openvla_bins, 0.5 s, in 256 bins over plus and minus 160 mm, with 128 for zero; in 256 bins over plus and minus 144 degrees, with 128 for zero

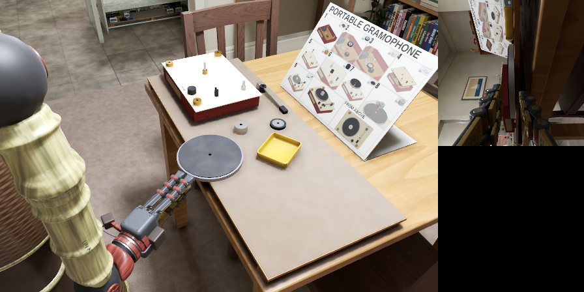R -85 93 845, 51 -58 64, 2 75 66, 26. Base. Camera 658, 0 -76 -65

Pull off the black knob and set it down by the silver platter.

132 102 108 127 129 130 73 128 128 128
